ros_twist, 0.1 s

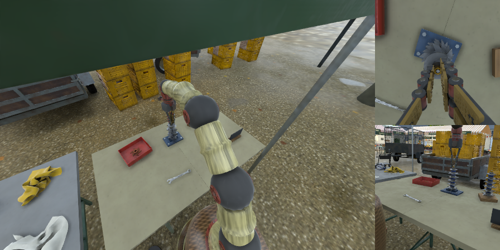R 740 123 214, 1 1 -100, 66 -76 0, 10. Base. Camera 58 173 859, 68 -18 -71, -25 -97 0

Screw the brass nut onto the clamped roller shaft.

twist: {linear: {x: 0.000, y: 0.000, z: 0.000}, angular: {x: 0.00, y: 0.00, z: 0.00}}
gripper: {position: 0.022}
cmd_vel: {linear: {x: 0.000, y: 0.000}, angular: {z: 0.00}}
